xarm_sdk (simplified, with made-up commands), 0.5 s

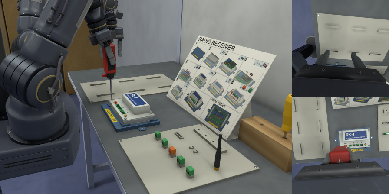R 337 118 194, 31 0 -95, 0 -100 1, 42. L 392 326 166, 0 0 -100, 100 -1 0, 72. Base. Camera 82 -869 443, 35 86 -37, 93 -37 0
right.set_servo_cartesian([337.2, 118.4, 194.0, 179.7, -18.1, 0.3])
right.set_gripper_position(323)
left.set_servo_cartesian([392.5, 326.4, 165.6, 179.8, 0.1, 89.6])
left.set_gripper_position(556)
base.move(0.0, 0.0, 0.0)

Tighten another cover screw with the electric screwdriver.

right.set_servo_cartesian([337.5, 117.2, 185.4, 180.0, -17.9, 0.1])
right.set_gripper_position(246)
left.set_servo_cartesian([392.6, 326.5, 165.8, 179.9, 0.1, 89.6])
base.move(0.2, 0.1, 0.0)
